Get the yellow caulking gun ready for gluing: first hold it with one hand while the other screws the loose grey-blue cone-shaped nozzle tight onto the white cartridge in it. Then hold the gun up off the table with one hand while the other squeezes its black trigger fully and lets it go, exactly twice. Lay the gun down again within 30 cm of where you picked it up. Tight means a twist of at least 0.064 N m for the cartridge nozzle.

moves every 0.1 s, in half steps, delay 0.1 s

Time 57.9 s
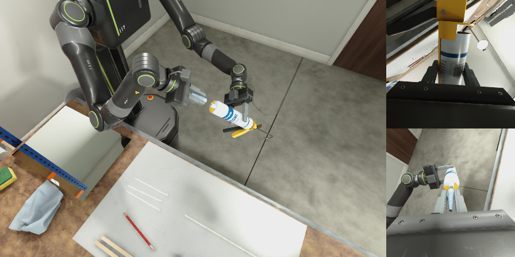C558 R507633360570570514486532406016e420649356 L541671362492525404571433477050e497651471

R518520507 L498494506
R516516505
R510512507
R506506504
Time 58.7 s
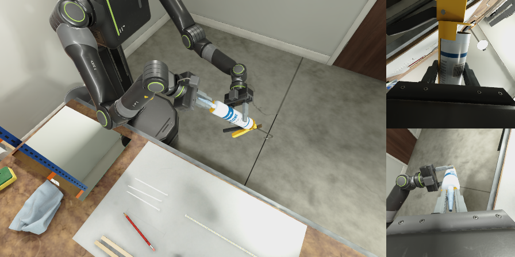C558 R512639361570570514486532406016e424654362 L541671362492525404571433477050e497651471

R506504504
R506504504
hold
hold
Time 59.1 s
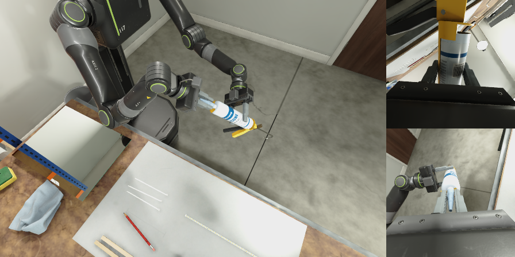C558 R513640361570570514486532406016e425654363 L542671362492525404571434477050e497651471

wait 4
R500500504532532506500
R500500504563564512500
R502500504575576515500
R502500504577578515500
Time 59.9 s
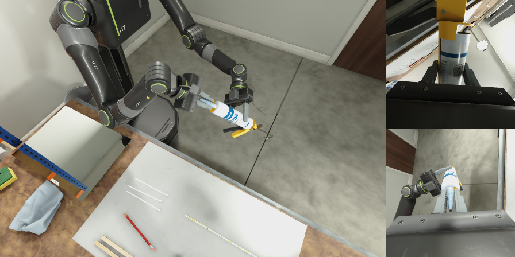C558 R513640361570571514458556428016e425654363 L542671362492525404571434477050e497651471

R502498504575578515500
R500498504575576515500
R498496504575576515500
R498498504575576515500
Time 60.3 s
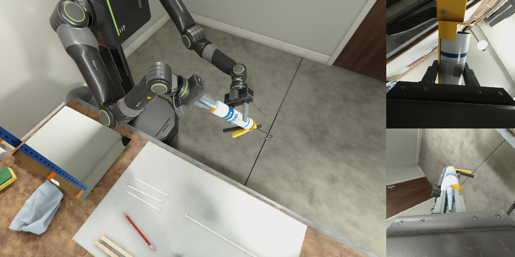C558 R514641361569571514430571492016e426654363 L541671362492525404571434477050e497651471

R500498504575576513500
R500498504575576513500
R500496504575576515500
R500496502575576515500
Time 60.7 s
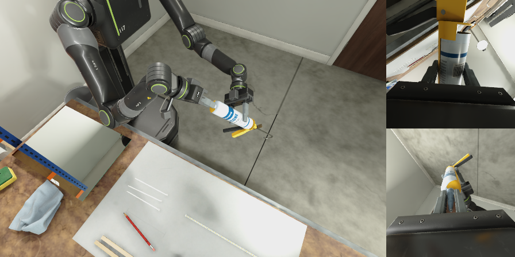C558 R514641361570570514441545567016e425655363 L542671362492525404571434477050e497651471

R500496502575576513500
R498496502575578513500
R498496504575578515500
R500496504575576515500
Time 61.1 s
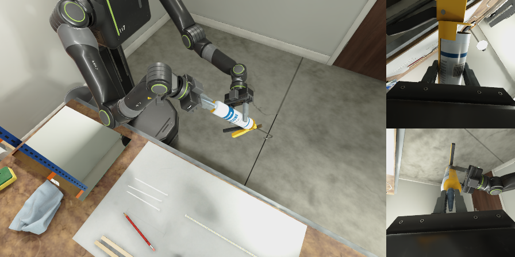C558 R514641361570571514498483599016e426654363 L541671362492525404571434477050e497651471

R500498502575576513500
R498498502575578513500
R498498502575578515500
R498496502575576515500
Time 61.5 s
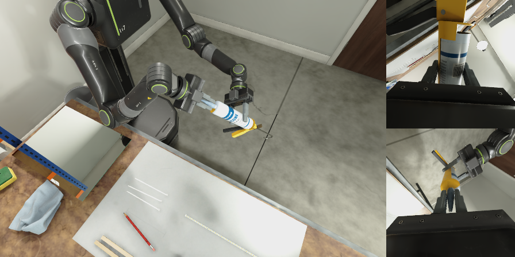C558 R514641361570570514551438559016e425654363 L541671362492525404571434477050e497651471

R500496504575576515500
R500496504573578515500
R498498504575578515500
R498498502575576515500
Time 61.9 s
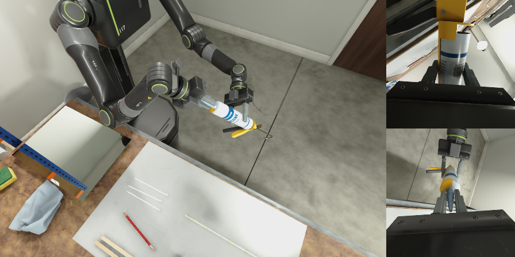C558 R514641361569571513572433482016e426654364 L541671362492525404572434477050e497651471

R498498502575576515500
R498496502575578515500
R498496504575578515500
R498496504569570512500
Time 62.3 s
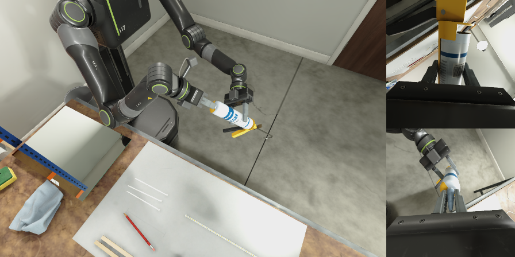C558 R514641361569571514551465422016e426654363 L541671362493526404572434477050e497651471

R498498504542544509500
R498498504514516503500
R498496504
R498496502500500500500
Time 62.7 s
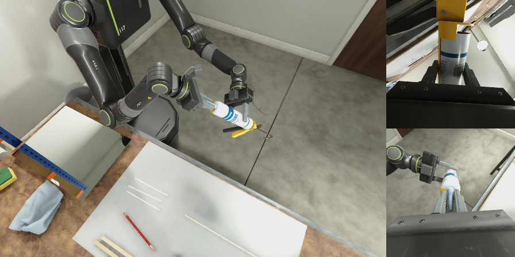C558 R514641361569571513522497402016e426655364 L541671362492525404571434477050e497651471

hold
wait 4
R498496504500500500513
hold
hold
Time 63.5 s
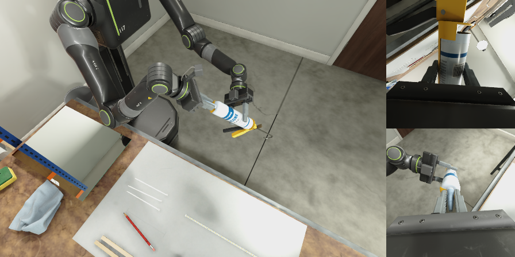C558 R514641361569571514522498402016e426654363 L541671362492525404571434477050e497651471

hold
hold
hold
R498498504482482497500
